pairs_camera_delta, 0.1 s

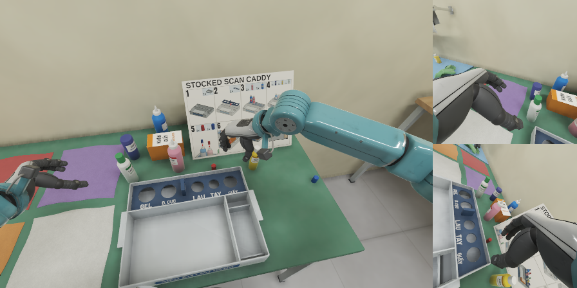R 56 24 579, 0 65 76, -77 -48 41, 51, tips 15 14 125, 22 79 125, 4 80 126. L -363 76 498, 37 11 92, 82 43 -38, 79, tips 15 1 125, 21 -94 126, 4 -94 125. Base. Head 0 49. Camera 647, 0 -66 -75

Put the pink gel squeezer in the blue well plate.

R: position x=+22 y=-13 z=+8 rotation rx=+0.0 ry=+5.3 rz=+6.0 grip=+2 thumb thumb_x=+0 thumb_y=-1 thumb_z=+0 index index_x=+0 index_y=+1 index_z=+0 middle middle_x=+0 middle_y=+1 middle_z=+0 | L: position x=+0 y=+0 z=+0 grip=+1 thumb thumb_x=+0 thumb_y=+0 thumb_z=+0 index index_x=+0 index_y=+1 index_z=+0 middle middle_x=+0 middle_y=+0 middle_z=+0 | head pan=-0.2 tilt=+0.0
